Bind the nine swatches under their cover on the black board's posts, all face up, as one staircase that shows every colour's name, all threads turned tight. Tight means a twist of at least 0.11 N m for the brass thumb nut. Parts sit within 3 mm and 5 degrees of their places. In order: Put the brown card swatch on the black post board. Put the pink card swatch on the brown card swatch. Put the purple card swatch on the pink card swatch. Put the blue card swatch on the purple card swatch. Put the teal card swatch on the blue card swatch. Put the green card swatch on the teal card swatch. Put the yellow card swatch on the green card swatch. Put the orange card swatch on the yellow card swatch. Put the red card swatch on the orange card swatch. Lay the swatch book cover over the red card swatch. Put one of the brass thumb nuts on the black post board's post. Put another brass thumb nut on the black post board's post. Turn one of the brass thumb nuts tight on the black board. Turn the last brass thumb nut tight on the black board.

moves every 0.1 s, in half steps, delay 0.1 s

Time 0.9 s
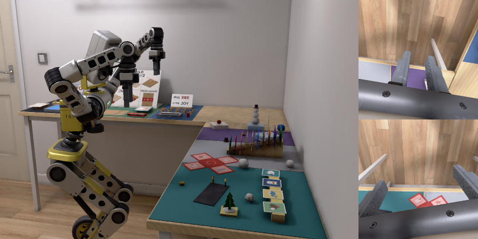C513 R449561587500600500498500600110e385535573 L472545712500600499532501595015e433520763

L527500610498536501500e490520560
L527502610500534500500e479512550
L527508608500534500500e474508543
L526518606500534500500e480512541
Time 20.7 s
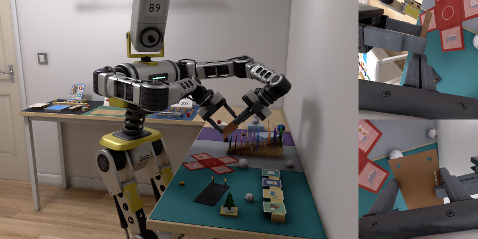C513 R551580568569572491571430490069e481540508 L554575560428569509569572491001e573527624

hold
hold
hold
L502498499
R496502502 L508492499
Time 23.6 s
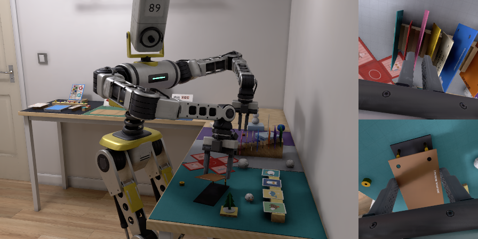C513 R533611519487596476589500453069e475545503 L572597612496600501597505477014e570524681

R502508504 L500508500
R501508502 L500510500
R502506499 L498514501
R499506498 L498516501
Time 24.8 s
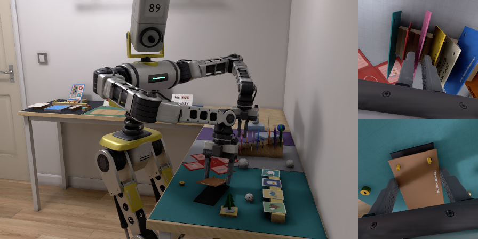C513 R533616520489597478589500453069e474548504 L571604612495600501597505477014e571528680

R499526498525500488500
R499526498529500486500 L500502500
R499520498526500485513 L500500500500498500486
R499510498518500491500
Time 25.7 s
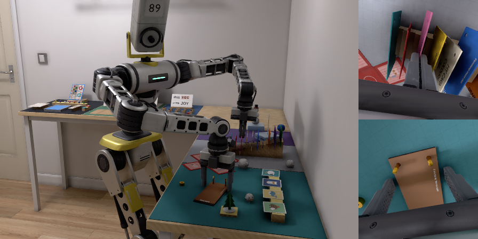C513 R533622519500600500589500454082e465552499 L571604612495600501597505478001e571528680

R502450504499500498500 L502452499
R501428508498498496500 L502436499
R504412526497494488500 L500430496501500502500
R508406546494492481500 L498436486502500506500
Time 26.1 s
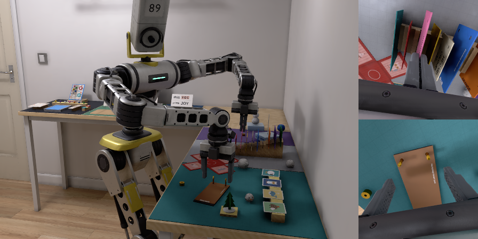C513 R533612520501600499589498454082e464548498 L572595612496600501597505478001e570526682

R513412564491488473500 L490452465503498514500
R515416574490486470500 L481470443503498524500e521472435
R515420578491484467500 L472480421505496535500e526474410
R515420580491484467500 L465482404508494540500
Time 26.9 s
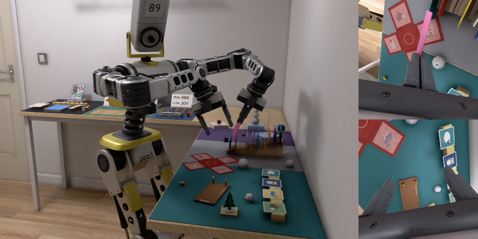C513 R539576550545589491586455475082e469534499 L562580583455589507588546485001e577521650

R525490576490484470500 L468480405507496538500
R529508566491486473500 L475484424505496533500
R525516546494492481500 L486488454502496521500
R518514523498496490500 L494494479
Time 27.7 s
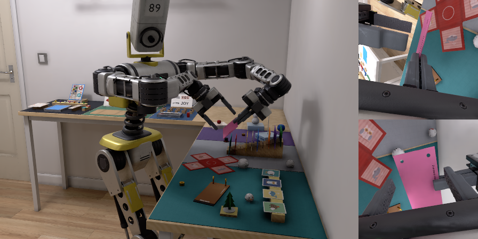C513 R547575569568573491572431490082e481536507 L554575560428569509569572491001e573528624

R508506499
R514514497499500498500
R518520497
R518520497
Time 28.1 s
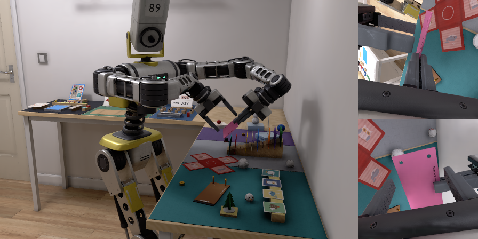C513 R549578568569572491571431491082e481537508 L554575560429569509569572491001e573528624

R513514499
R506504500502500499479
hold
hold
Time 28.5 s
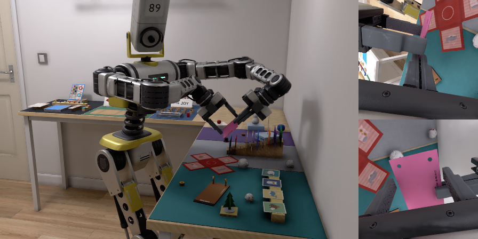C513 R551579568569572491571431490069e481539508 L554575560429569509569572491001e573528624

hold
L500500500501500502513
hold
R500500500500500500490 L500500500500500500500
hold
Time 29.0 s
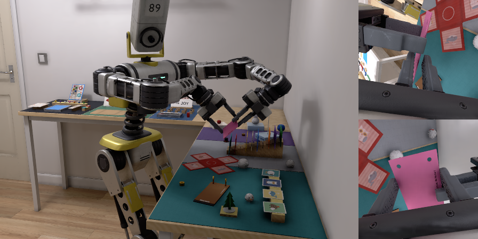C513 R551579568569572491571431490069e481539508 L554575560428569509568573491014e573528624

R498500501 L502500499
R494504500 L508492499
R490510497 L516484498
R481522486499504507500 L526478500499500498500
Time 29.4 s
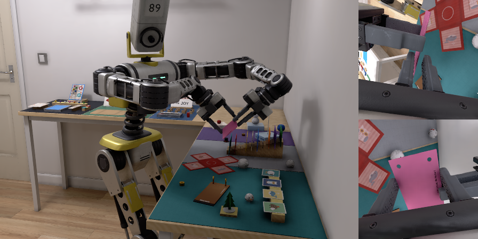C513 R550580568569572491571430490069e481539508 L555573560428569509568572491014e573528623

R473532466499510518500e487496488 L535480505498500496500
R469540435499516530500 L544494523497502488500e503482514
R469544407500522541500 L552512542496504480500e510476535
R469550396497524546500 L562522557495504472500
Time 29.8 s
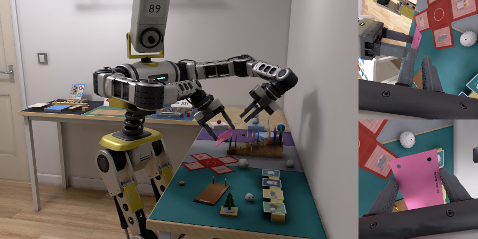C513 R544588555552584484582446482069e476538504 L564572565434575509574566489014e574525627

R469558398497524546500 L571528564495504467500
R471560402497524545500 L575528567495504465500
R470562404498522544500 L575528569495504465500e507484571
R470560406498522544500 L580528573494504464500e504484574
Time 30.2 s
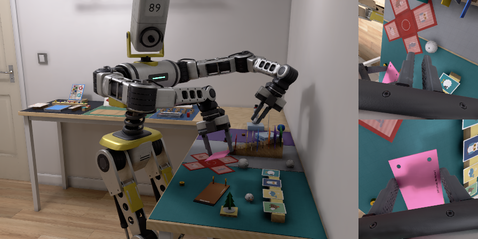C513 R538599536522595477591472469069e472539501 L578577577452588507586548485014e576523637

R472554410498522542500 L583528576493504462500e501490577
R477538427497518534500 L586530579494506459500e498494579
R483522448498512522500 L586528577495506461500
R491510471498506512500 L574522565495504465500
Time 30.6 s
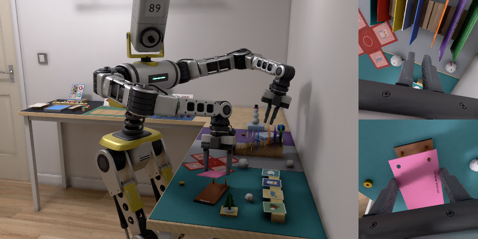C513 R532609519491597476590497456069e473542502 L596583593479598504596521479014e576520654

L555518551496502474500
R499502498 L534510529498502484500
R500500500500500500500 L513504512
hold
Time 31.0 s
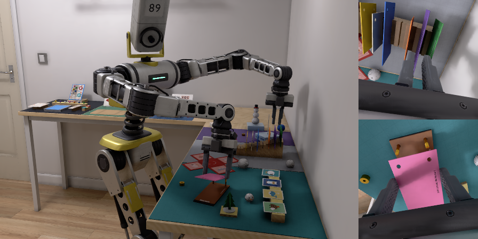C513 R531610517488596476589500455069e473543502 L607587603496600501597504477014e575522665

L500500500
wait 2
R504502505500502500500
R506506510 L499502498
R507506512 L500504500
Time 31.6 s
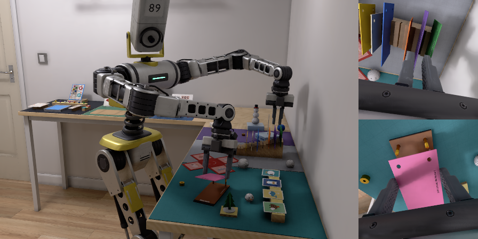C513 R532611517487596476589500454069e474543503 L607587603496600501597505477014e575522665

R506506510 L500506500
R503508507 L500508500
R502508504 L498510501
R501506502 L498512501
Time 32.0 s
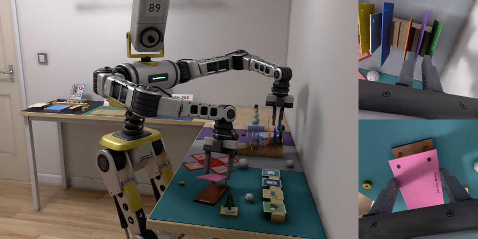C513 R533612519487596476589500454069e476544504 L607588603496600501597505477014e575523665

R500506500 L500514500
R500506500 L500516500
R499506498 L500516500
R500508500 L500514500
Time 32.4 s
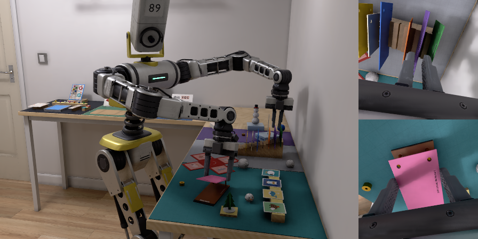C513 R533613519487596476589500454069e476545504 L606591603495600501597505477014e576524665

R501508502 L500514500
R502508504 L498512501
R502508504 L498510501
R501508502503500497500 L500508500
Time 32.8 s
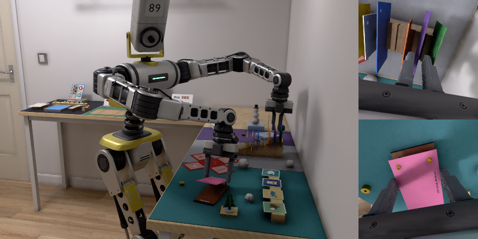C513 R533615520487596476589500454069e476546505 L606594603495600501597505477014e576525665

R500510500507500495500 L500508500
R499516498516502491500 Le499494498
R499524498525500488500 L500502500
R499524498529500486500
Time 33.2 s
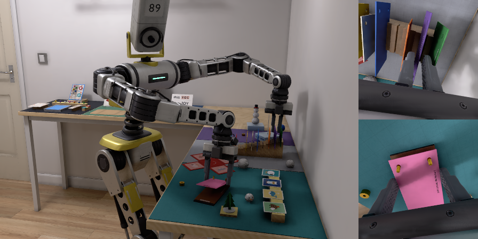C513 R533618520492598484588500453069e471548502 L606595603495600501597505477014e576524664

R499518498527500487513 L500500500500500500486
R499510498518500491500
hold
hold
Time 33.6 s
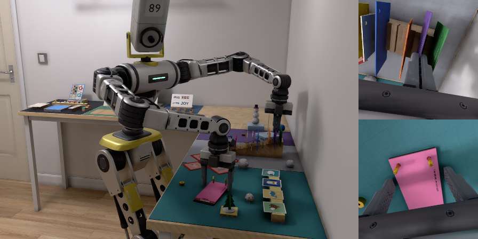C513 R533621519500600500588500453082e465551499 L606595603496600501597505477001e576524664

R501498502
R500490500 L500490500
R500476500 L502474499
R501452502 L502452499
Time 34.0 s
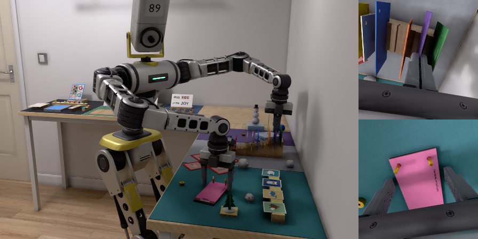C513 R533620519500600500589500453082e465550499 L606594603495600501597505477001e576524665

R504432509498498496500 L502434499
R509418529497494486500 L498430496501500502500
R513412549494490479500 L489438489500498504500
R518414566491488473500 L471460475503498512500e501480476
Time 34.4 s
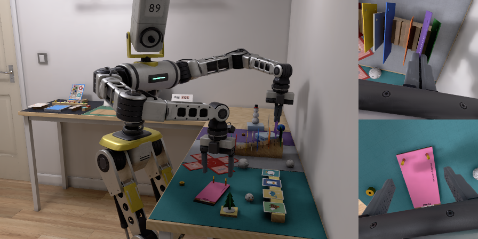C513 R534605524507600498590493456082e464543497 L606581602495600501597505478001e575520665

R521420578489486468500 L452480461504498520500e504484462
R523422583490484465500 L432492444505496528500e507496448
R523424583490482465500 L415498433505496535500e508502434
R525432583490482465500 L408500427507496538500
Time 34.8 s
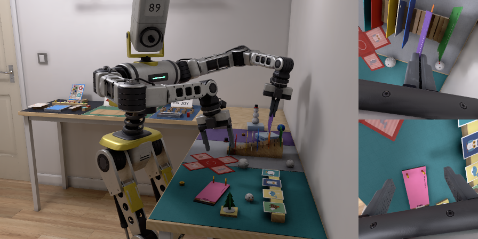C513 R539587540531595492589468468082e467536498 L594576593478598504596522480001e576518654

R523444583489484463500 L407500426507496538500
R521460584490484465500 L406498424507494538500
R522472580491484467500 L404496424507494538500e496518426
R520486570491486471500 L407496426505496539500e492520428
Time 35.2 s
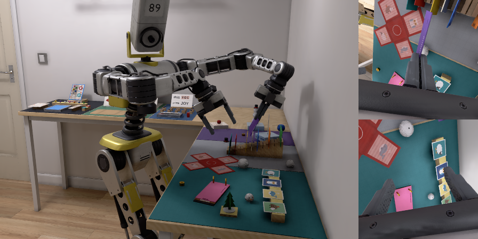C513 R544576558555583490581444482082e476533503 L574576577452587508586549486001e576522638

R514494557492488475500 L410496427505496539500e488526429
R508498536496492484500 L425498438505496533500
R503500518499496492500 L442498452503496524500
L468498474
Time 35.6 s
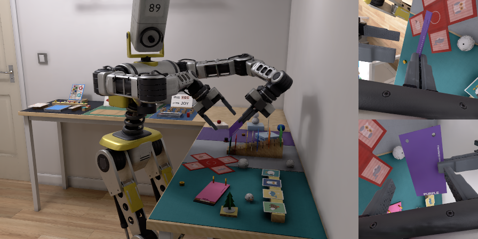C513 R547575568568573491573432490082e480533507 L558575564432573509572568490001e574526627

L491498493500498504500
hold
L503500501500500500500
hold
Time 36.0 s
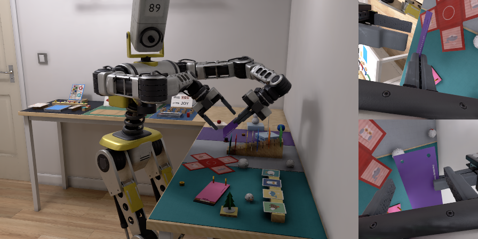C513 R547575569569572491572431491082e481534507 L554575560428569509568573491001e573528624

R502502499
R508508499
R514514498 L500500500
R520518496
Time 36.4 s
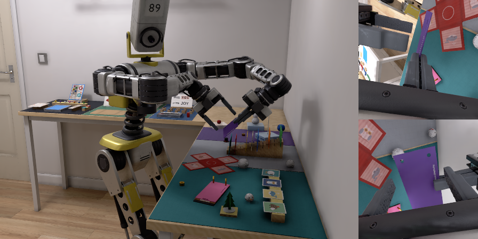C513 R548576569569572491572431491082e481535508 L554575560428569509568572491001e573528624

R520520496
R512514497
R504504500500500500479
hold
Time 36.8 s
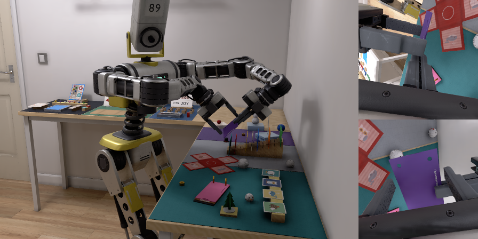C513 R551579568568572491572431491082e482536508 L554575560428569509568572491001e573528624

hold
R500500500
L500500500500500500513
hold
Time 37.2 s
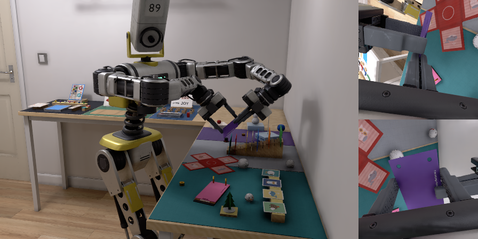C513 R551579568568572491572431491069e482536508 L554575560428569509568572491005e573528624

hold
hold
hold
R496504500 L508492499
R490510497 L516484498
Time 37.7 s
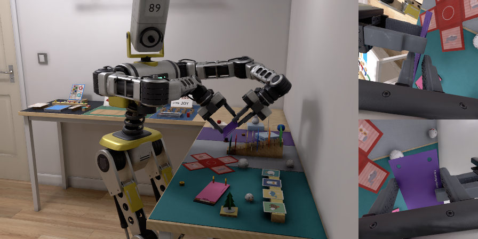C513 R551580568568572491572431491069e482536508 L554574560428569509568572491014e573528624

R481520486499504507500 L526478500499500498500
R473530466499508518500 L531482507500500496500
R468540433499516530500 L535500529498502486500
R467548408500524541500 L539520549497504476500e513478553
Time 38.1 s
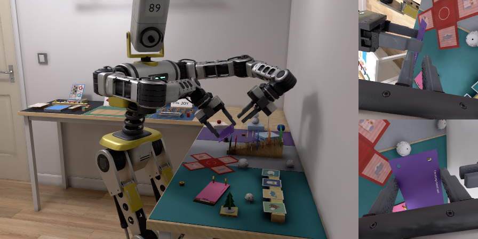C513 R546586560558580487579440486069e478537505 L561572563432572509572569490014e573526625

R467552399497526546500 L545532568493504468500e518476575
R469554398497524546500 L550536579494504464500e515478589
R471560402498524544500 L551538583493506462500e510482593
R470564404498524542500 L552538580493506462500e504486589
